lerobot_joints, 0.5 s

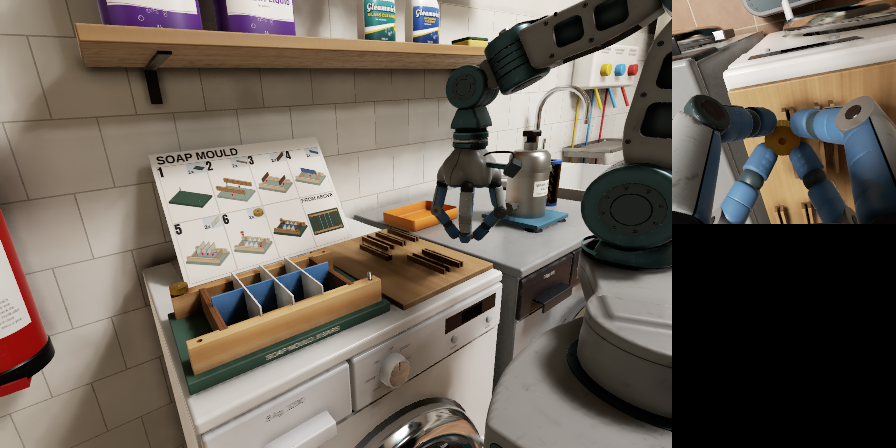R joints 64 -72 -15 131 0 64 -22, 372 -117 90, 0 0 -100, 86 50 0, 22, tips 0 -21 156, 20 0 156, 0 19 156, -21 0 157. Torso joints 520. Base. Camera 7 466 327, 76 -57 -30, -61 -79 -7
{"j1.pos": 64.4, "j2.pos": -72.0, "j3.pos": -14.7, "j4.pos": 130.8, "j5.pos": -0.2, "j6.pos": 63.7, "j7.pos": -22.4, "grip.pos": 14, "thumb_x.pos": 0.0, "thumb_y.pos": -21.4, "thumb_z.pos": 156.4, "index_x.pos": 19.7, "index_y.pos": 0.0, "index_z.pos": 156.3, "middle_x.pos": 0.0, "middle_y.pos": 19.5, "middle_z.pos": 156.4, "ring_x.pos": -21.2, "ring_y.pos": 0.0, "ring_z.pos": 156.7, "t1.pos": 520.3, "forward.pos": 0.0, "left.pos": 0.0, "turn_left.pos": 0.0}

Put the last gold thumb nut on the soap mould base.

{"j1.pos": 58.7, "j2.pos": -77.7, "j3.pos": -15.0, "j4.pos": 126.7, "j5.pos": -1.2, "j6.pos": 68.3, "j7.pos": -53.1, "grip.pos": 4, "thumb_x.pos": 0.0, "thumb_y.pos": -9.7, "thumb_z.pos": 150.7, "index_x.pos": 3.7, "index_y.pos": 0.0, "index_z.pos": 148.3, "middle_x.pos": 0.0, "middle_y.pos": 3.4, "middle_z.pos": 148.4, "ring_x.pos": -3.9, "ring_y.pos": 0.0, "ring_z.pos": 147.8, "t1.pos": 520.3, "forward.pos": 0.0, "left.pos": 0.0, "turn_left.pos": 0.0}
